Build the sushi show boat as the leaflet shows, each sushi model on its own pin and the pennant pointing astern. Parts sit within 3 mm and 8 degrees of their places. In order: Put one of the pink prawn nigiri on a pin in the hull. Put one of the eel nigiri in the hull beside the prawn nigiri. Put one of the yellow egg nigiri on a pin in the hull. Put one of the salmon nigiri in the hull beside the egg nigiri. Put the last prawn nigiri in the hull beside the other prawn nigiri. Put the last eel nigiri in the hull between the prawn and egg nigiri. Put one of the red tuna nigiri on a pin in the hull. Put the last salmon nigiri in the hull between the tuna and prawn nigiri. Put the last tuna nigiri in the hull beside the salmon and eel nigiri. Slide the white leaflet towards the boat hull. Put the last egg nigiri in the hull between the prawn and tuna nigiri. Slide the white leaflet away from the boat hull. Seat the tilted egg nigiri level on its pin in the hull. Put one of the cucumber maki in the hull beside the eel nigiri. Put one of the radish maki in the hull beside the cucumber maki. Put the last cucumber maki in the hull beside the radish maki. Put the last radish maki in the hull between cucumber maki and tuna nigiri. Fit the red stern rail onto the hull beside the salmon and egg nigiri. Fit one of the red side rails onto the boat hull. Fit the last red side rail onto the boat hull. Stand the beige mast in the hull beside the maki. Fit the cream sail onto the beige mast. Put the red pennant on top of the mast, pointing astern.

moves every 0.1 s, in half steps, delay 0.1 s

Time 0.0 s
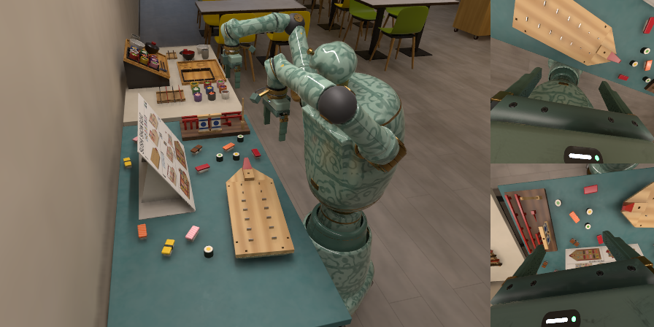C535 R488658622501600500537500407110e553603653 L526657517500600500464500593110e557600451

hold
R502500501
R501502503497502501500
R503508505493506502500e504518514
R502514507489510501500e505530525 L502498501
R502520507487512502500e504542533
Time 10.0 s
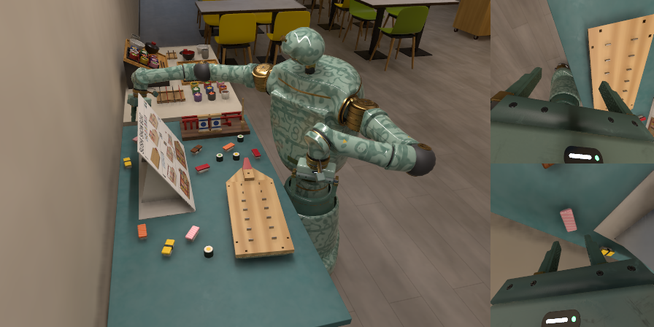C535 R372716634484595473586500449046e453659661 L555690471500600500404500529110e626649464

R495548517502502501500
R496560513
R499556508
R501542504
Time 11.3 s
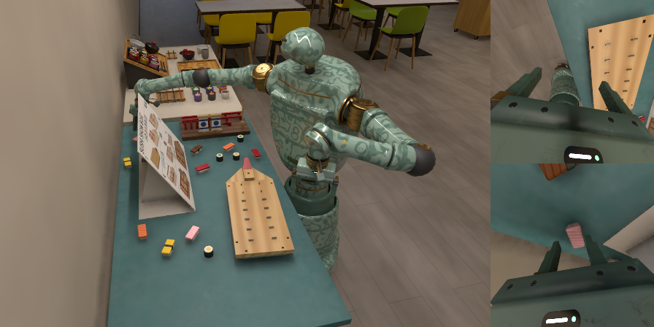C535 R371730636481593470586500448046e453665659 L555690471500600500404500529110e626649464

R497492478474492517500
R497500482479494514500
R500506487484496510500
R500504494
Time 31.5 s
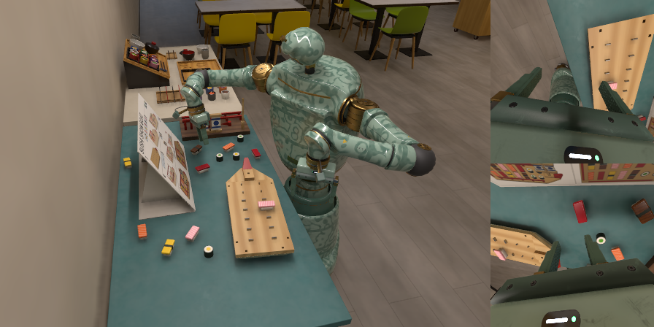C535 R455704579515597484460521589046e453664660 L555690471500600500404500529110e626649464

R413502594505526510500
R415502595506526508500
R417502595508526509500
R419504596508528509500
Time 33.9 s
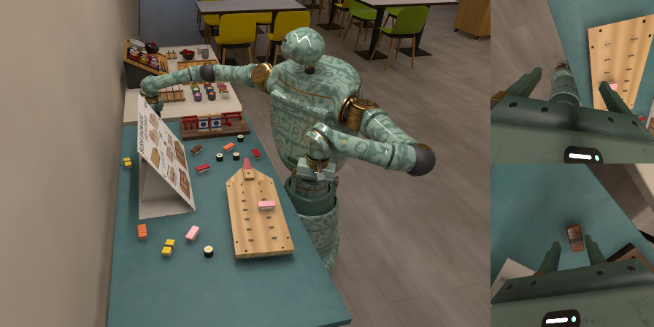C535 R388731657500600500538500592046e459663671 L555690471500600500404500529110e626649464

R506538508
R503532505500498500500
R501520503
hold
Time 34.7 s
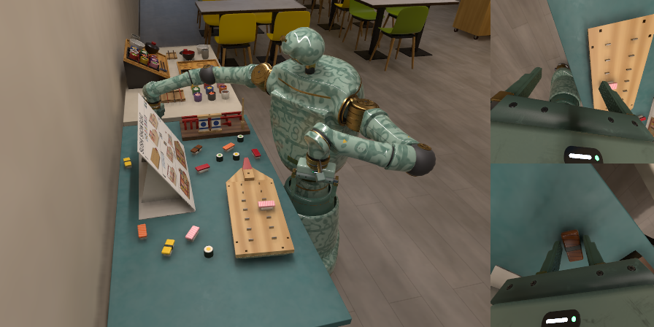C535 R389739658500600500537500593028e459666670 L555690471500600500404500529110e626649464

hold
hold
R502500501500500500494
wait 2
R502496501
R508478501
R519456500500498500500
R542436486
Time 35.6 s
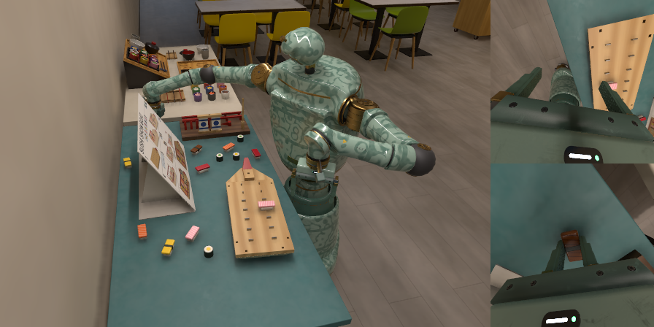C535 R390736658500600500537500593028e460663673 L555690471500600500404500529110e626649464

R565428468500496500500
R581436448499494497500
R588448434499494497500
R589460425499494497500e528460526
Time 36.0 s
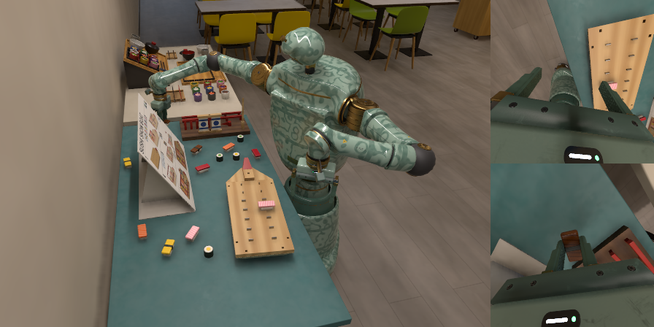C535 R401724653499600501534500594028e466651682 L555690471500600500404500529110e626649464

R588468421499492497500e520478517
R589472417499492497500
R589476417499490497500
R588480415499490497500
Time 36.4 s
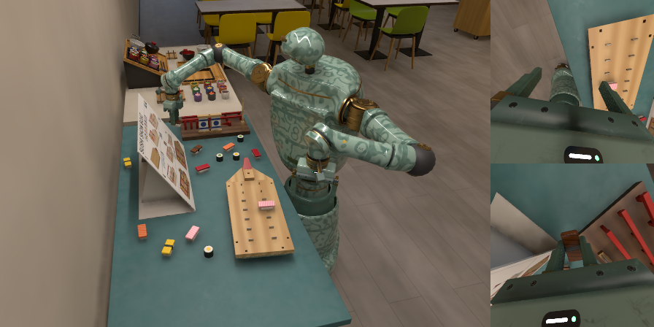C535 R422716635499600501529500596028e472644686 L555690471500600500404500529110e626649464

R587484412499490497500
R585486410499490497500
R585488410499488497500
R585490410501488498500
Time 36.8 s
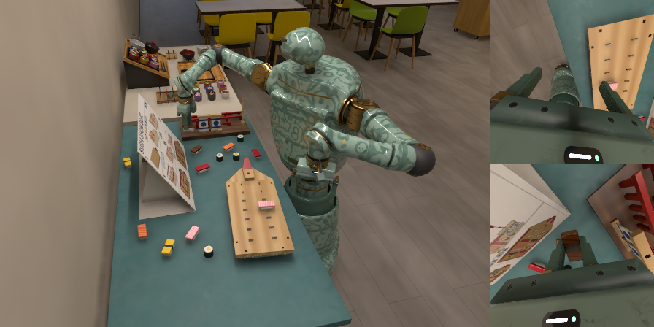C535 R440713617500600500521500598028e467649683 L555690471500600500404500529110e626649464

R586492408501490498500
R583492409499490497500e450570427
R583492409499488497500
R583494409501488498500
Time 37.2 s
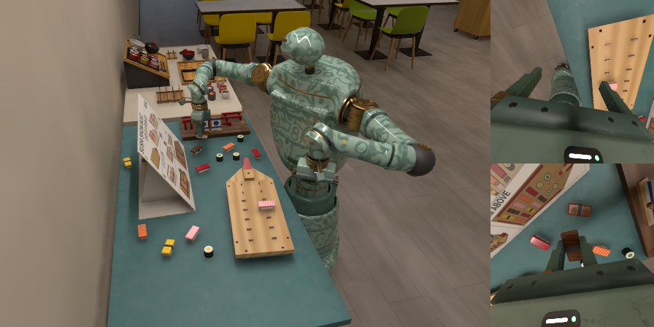C535 R455711600500600500515500599028e460660673 L555690471500600500404500529110e626649464

R581496408501490498500
R582498406501490498500
R581498408499490497500
R580498408499488497500
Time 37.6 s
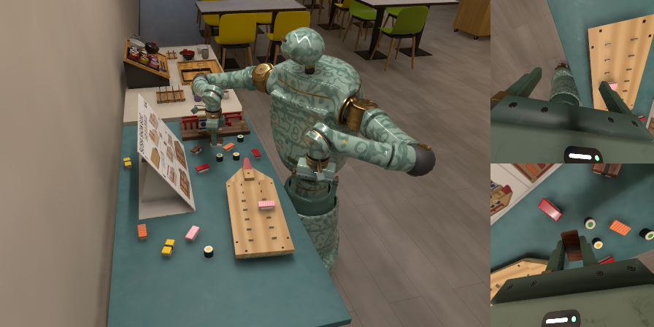C535 R474710579500600501505499600028e449672642 L555690471500600500404500529110e626649464

R578500405498490499500
R578502405498490499500
R578502405498490499500e521512368
R576502407499492497500e534516374
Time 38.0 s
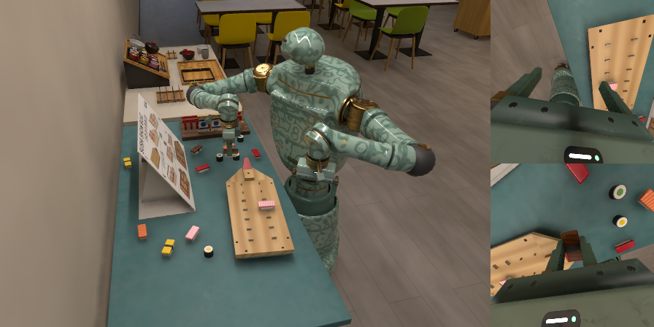C535 R491710559500600501496499600028e449673612 L555690471500600500404500529110e626649464

R574506406499492497500
R571508403498492499500
R572508399498494499500
R570512398499494497500e569518402
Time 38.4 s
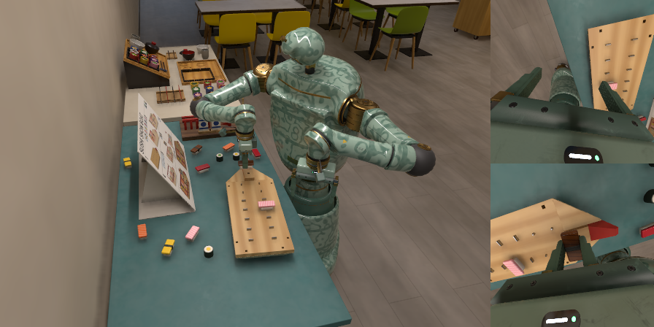C535 R504711542499600501491499600028e456674594 L555690471500600500404500529110e626649464

R563516400499494497500e575526415
R554520402497496497500e580528427
R542524408496496499500e577528443
R524530432
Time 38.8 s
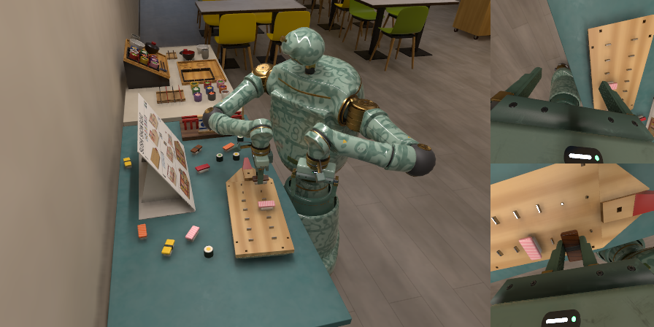C535 R519714518500600501486499599028e476678571 L555690470500600500404500529110e626649464

R504532459
R495522484
hold
hold
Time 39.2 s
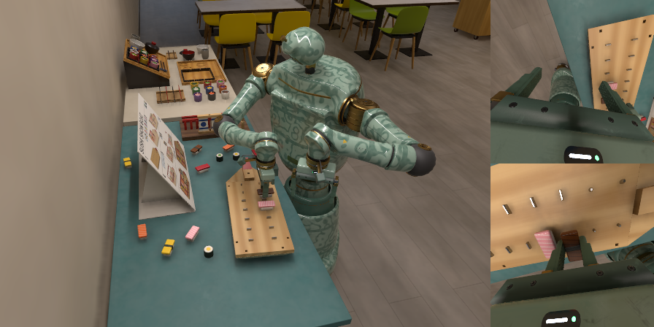C535 R521719511500600501485500599028e481682569 L555690470500600500404500529110e626649464

hold
hold
hold
R497500501
hold
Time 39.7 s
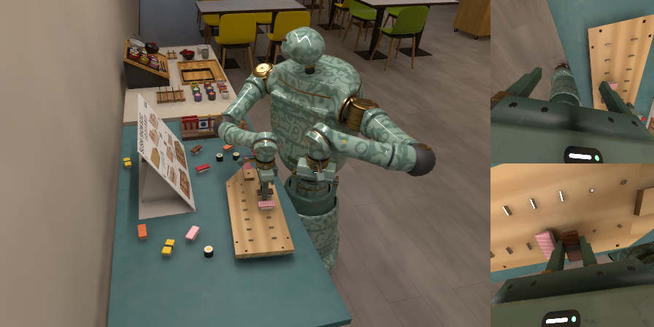C535 R521719511500600500485500599028e481682570 L555690470500600500404500529110e626649464

hold
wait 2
R500500500
R500504500
R500508500
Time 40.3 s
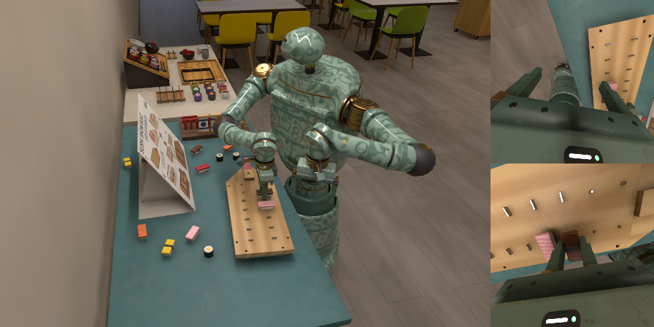C535 R521720510500600500485500599028e481683570 L555690471500600500404500529110e626649464

R500508500
R500508500
R502508501
R502508501
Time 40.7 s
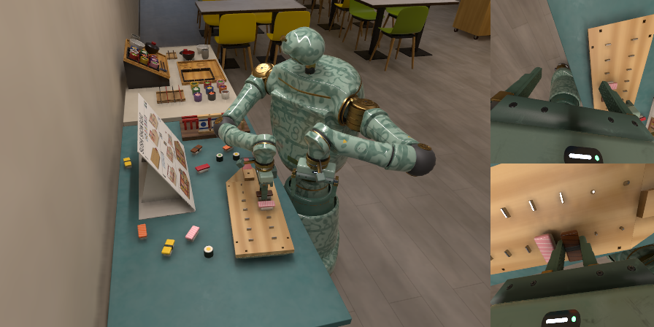C535 R520721510500600500486500599028e481684570 L555690471500600500404500529110e626649464

R502508501
R499510502
R499508502
hold
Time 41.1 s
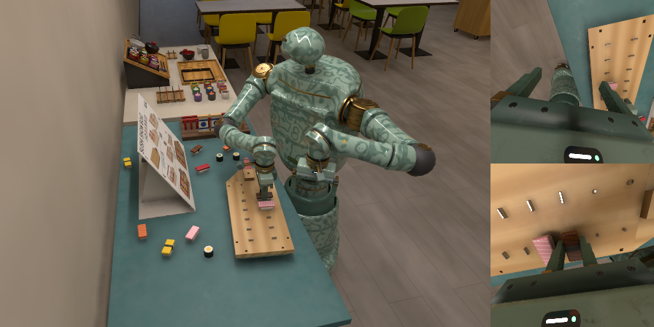C535 R521723510500600500485500599028e482685570 L555690471500600500404500529110e626649464

hold
R499502502503500499510 L500488500500490500500
R499496502503500499508 L500476500500480500500
R502474501 L500466500500466500500
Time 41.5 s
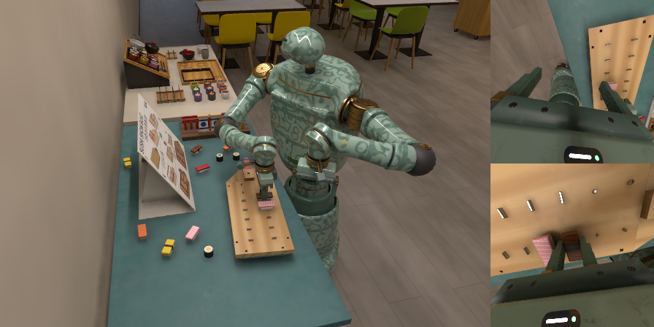C535 R521723510500600500485500599036e482685570 L555689471500600500404500527110e626648464

R497448503500502500500 L499462502500456500500
R476428516498516499500 L501462503500450500500
R448420532500532500500e438434522 L500464500500452500500
R424430547500550500503e425438545 L500466500500464500500
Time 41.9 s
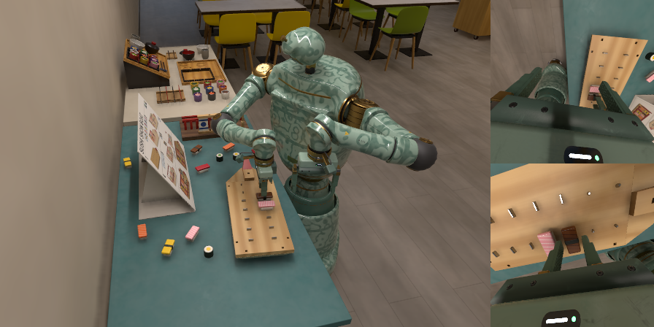C535 R519715511500600500490500599036e477678570 L555682470500600501400500498110e625643465

R411448556502562501505e421444563 L500472500500476500500
R408464559502568501500e425452573 L499482502500486500500
R411476556502570501500e437460574
R416484553503570499500e447466574
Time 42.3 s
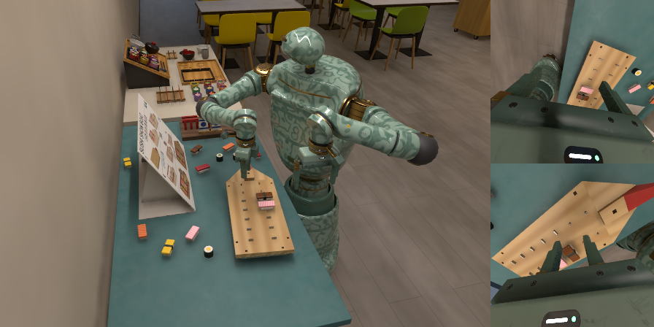C535 R499703523500600499536501593041e459664586 L555677470500600501403500477110e625640465

R419484552503570499505e454468573
R421488551502570501500e460472573
R423492551502568501500e469476570
R421494551502570501500e473478573
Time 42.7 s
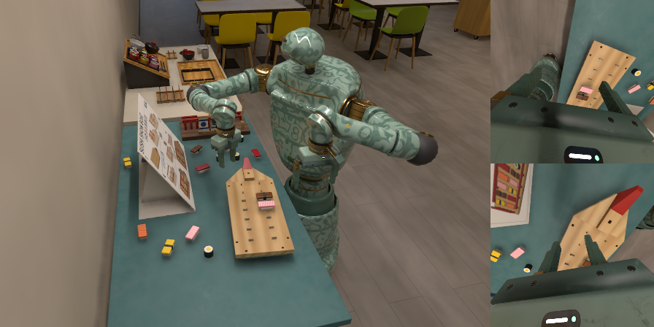C535 R484701533501600499573500569046e451660597 L555677470500600501403500477110e625640465

R419496552502570501500e477482572
R413500556502570501500e482486576 L502500501
R408504559502568501500e486490577
R405512562502560501500e491498575
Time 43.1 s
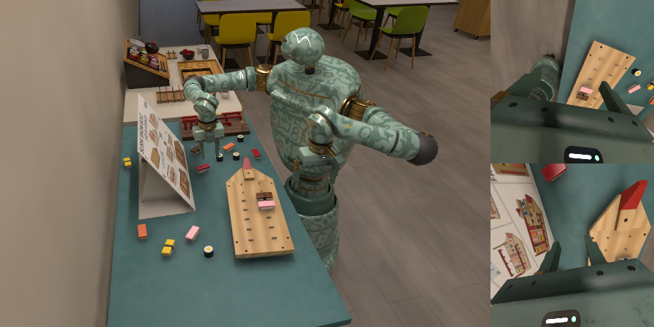C535 R464700545501600500598499518046e446656618 L555677470500600501403500477110e625640465

R407520561502552501500e495506570
R429526547501536503500
R457528528501522503500
R481518513
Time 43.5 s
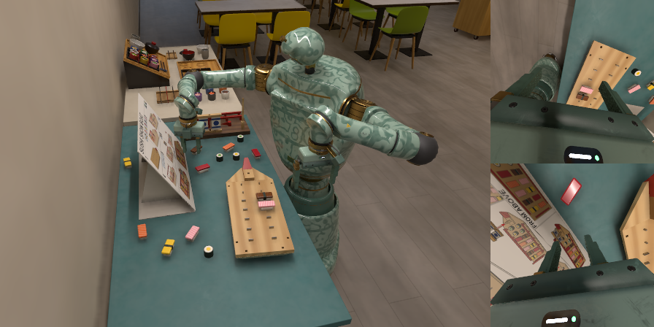C535 R447705556500600500599500484046e445658629 L555677470500600501403500478110e625640465

R494506505500502500500
hold
hold
hold
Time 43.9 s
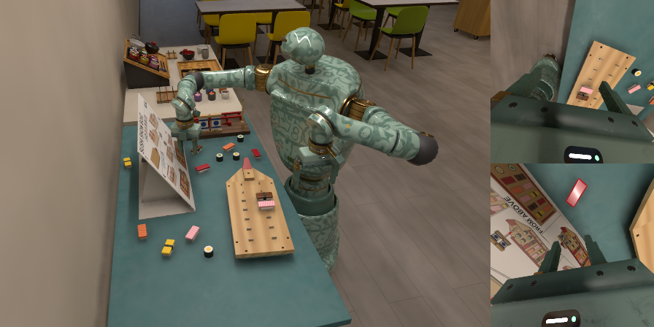C535 R446706556500600500598500482046e445658630 L555677470500600501403500478110e625640465

hold
hold
R503498499
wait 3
B501501500
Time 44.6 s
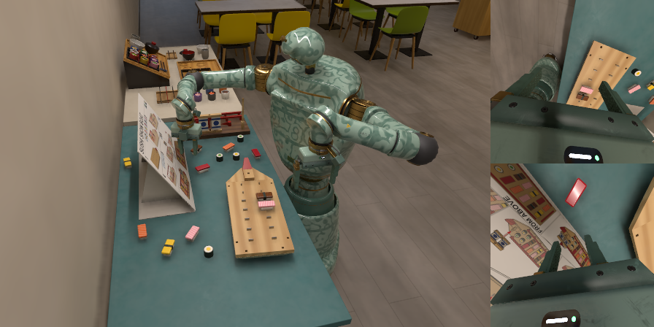C535 R446706556500600500598500482046e445658629 L555677470500600501403500478110e625640465

B503504500
B505509500
B508514500
B511518500
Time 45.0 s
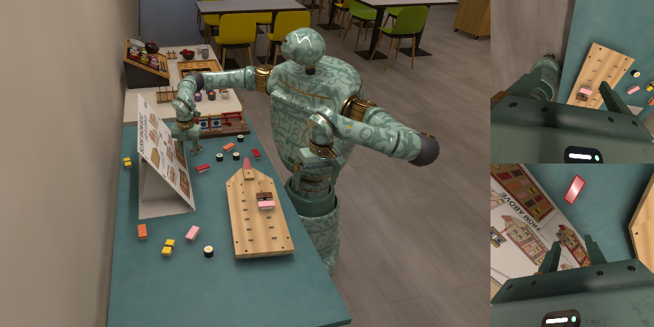C535 R446706554500600500598500482046e446658627 L555677468500600500403500478110e625640463

B514523501
R500500500 B516527501
B518530501
B520533500
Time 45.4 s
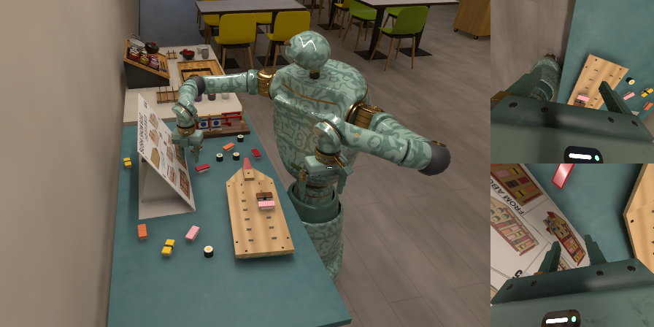C535 R449706542500600500598500482046e448658616 L558677456500600500403500477110e628640453

B522536500
B523538500
B524540501
B525541501
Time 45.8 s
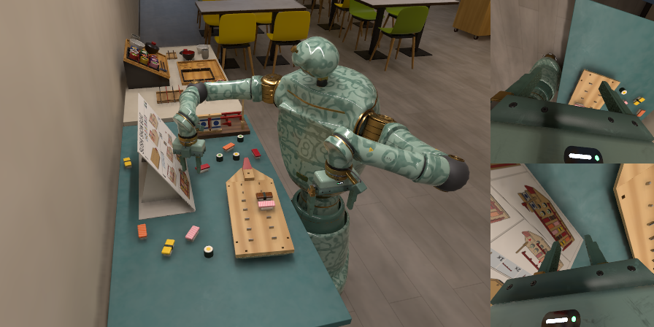C535 R453706524500600500598500482046e452658600 L562677439500600500403500477110e632640436

B525541501
B525541501
B525542501
B524540501
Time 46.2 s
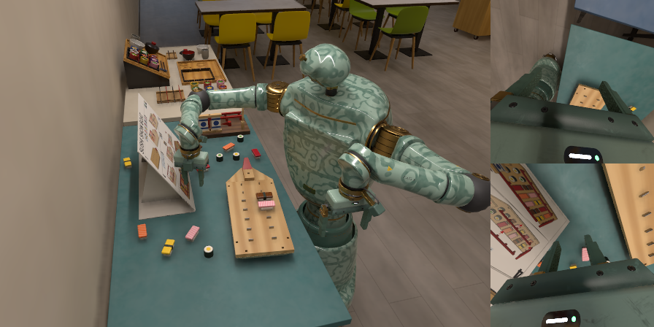C535 R458706501500600500599500483046e457658574 L568677416500600501403500477110e638640411

B523538500
B522536500
B520533501
B518531501
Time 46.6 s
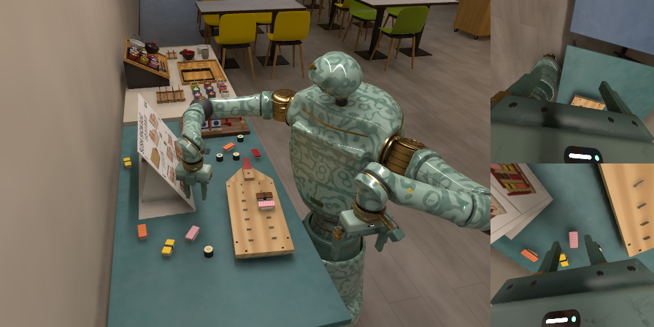C535 R461706485500600500599500483046e460658561 L571677400500600501403500477110e641640398

B516527500
B514523500
B511518500
B508514501
